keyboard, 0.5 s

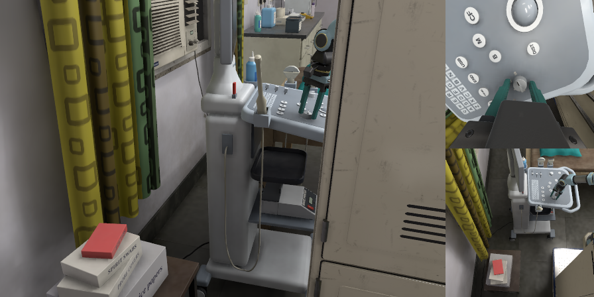R 284 434 1222, -17 98 4, 69 15 -71, 42. Camera 851, 0 42 91, 100 1 0

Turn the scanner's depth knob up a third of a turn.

> d3 r16 s1 z10
